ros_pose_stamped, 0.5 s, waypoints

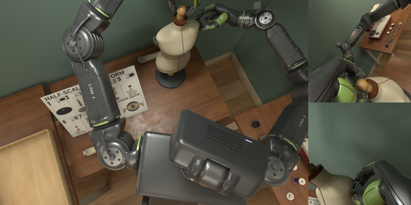R 548 -7 411, -46 81 -35, 87 50 1, 19, tips 15 28 124, 24 63 125, 7 63 125, -10 43 56, -22 42 51. L 500 75 540, 0 0 -100, 3 100 0, 25, tips 15 -27 124, 24 -67 125, 6 -66 125, -10 -42 57, -22 -41 51. Base. Camera 37 95 1109, 25 5 -97, 13 -99 -1
right_pose: {position: {x: 0.5481, y: -0.0065, z: 0.4106}, orientation: {x: -0.410, y: -0.711, z: -0.288, w: 0.493}}
right_gripper: {position: 0.0193}
right_thumb: {thumb_x: 0.0149, thumb_y: 0.0284, thumb_z: 0.1242}
right_index: {index_x: 0.0235, index_y: 0.0628, index_z: 0.1250}
right_middle: {middle_x: 0.0069, middle_y: 0.0626, middle_z: 0.1253}
right_ring: {ring_x: -0.0097, ring_y: 0.0430, ring_z: 0.0559}
right_little: {little_x: -0.0220, little_y: 0.0418, little_z: 0.0512}
left_pose: {position: {x: 0.5000, y: 0.0754, z: 0.5399}, orientation: {x: -0.015, y: -1.000, z: 0.000, w: 0.001}}
left_gripper: {position: 0.0248}
left_thumb: {thumb_x: 0.0151, thumb_y: -0.0265, thumb_z: 0.1240}
left_index: {index_x: 0.0240, index_y: -0.0668, index_z: 0.1254}
left_middle: {middle_x: 0.0061, middle_y: -0.0658, middle_z: 0.1248}
left_ring: {ring_x: -0.0102, ring_y: -0.0416, ring_z: 0.0568}
left_little: {little_x: -0.0216, little_y: -0.0413, little_z: 0.0510}
base: {forward: 0.0000, left: 0.0000, turn_left: 0.000}

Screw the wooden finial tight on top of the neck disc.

right_pose: {position: {x: 0.5470, y: -0.0055, z: 0.4112}, orientation: {x: -0.411, y: -0.711, z: -0.289, w: 0.493}}
right_gripper: {position: 0.0047}
right_thumb: {thumb_x: 0.0169, thumb_y: 0.0424, thumb_z: 0.1212}
right_index: {index_x: 0.0226, index_y: 0.0580, index_z: 0.1236}
right_middle: {middle_x: 0.0059, middle_y: 0.0551, middle_z: 0.1221}
right_ring: {ring_x: -0.0098, ring_y: 0.0432, ring_z: 0.0557}
right_little: {little_x: -0.0213, little_y: 0.0409, little_z: 0.0520}
left_pose: {position: {x: 0.4990, y: 0.0772, z: 0.5411}, orientation: {x: 0.422, y: -0.906, z: -0.003, w: -0.002}}
left_gripper: {position: 0.0329}
left_thumb: {thumb_x: 0.0157, thumb_y: -0.0229, thumb_z: 0.1242}
left_index: {index_x: 0.0241, index_y: -0.0709, index_z: 0.1255}
left_middle: {middle_x: 0.0061, middle_y: -0.0701, middle_z: 0.1250}
left_ring: {ring_x: -0.0104, ring_y: -0.0418, ring_z: 0.0568}
left_little: {little_x: -0.0210, little_y: -0.0408, little_z: 0.0516}
